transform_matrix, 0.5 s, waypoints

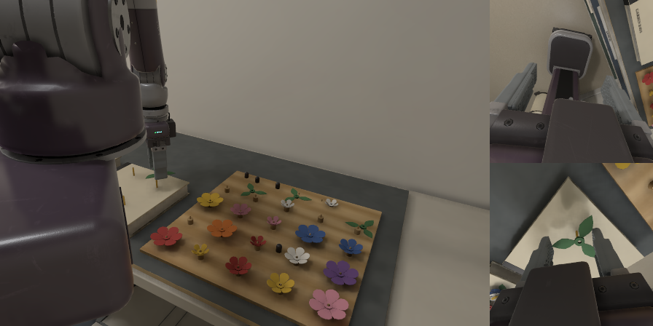R 445 -313 97, -1 0 -100, -100 -3 1, 57. L 349 29 276, 0 0 -100, 0 -100 0, 94. Base. Camera -285 -218 469, 82 -36 -44, -39 -92 4
right matrix: 0.034 -0.999 -0.013 0.445 -0.999 -0.034 0.001 -0.313 -0.002 0.013 -1.000 0.097; gripper: 0.057
left matrix: 1.000 0.000 0.000 0.349 0.000 -1.000 0.002 0.029 0.000 -0.002 -1.000 0.276; gripper: 0.094
base: 0.000 0.000 0.000

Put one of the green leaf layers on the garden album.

right matrix: 0.023 -1.000 -0.008 0.448 -1.000 -0.024 0.004 -0.310 -0.004 0.007 -1.000 0.094; gripper: 0.056
left matrix: 1.000 0.000 0.000 0.349 0.000 -1.000 0.001 0.029 0.000 -0.001 -1.000 0.276
